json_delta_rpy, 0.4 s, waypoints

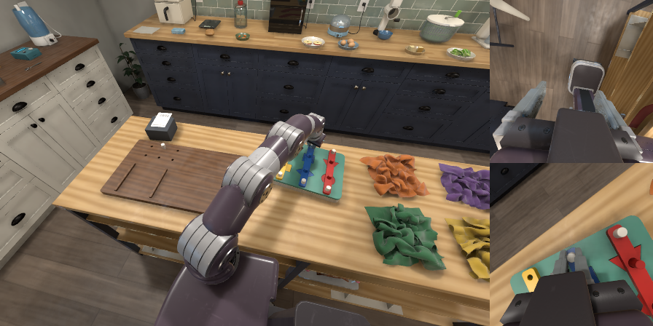R -224 -786 69, -20 -41 -89, -89 45 0, 16. L 315 231 187, 0 0 -100, 0 -100 0, 94. Base. Head -78 51. Camera -45 -77 752, 13 -61 -78, -98 -21 0

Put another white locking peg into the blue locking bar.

{"right": {"position": {"x": 0.4, "y": -1.0, "z": -2.0}, "rotation": {"roll": -0.2, "pitch": 0.0, "yaw": 0.0}, "grip": 0.10}, "left": {"position": {"x": -0.1, "y": -0.2, "z": 0.1}}}
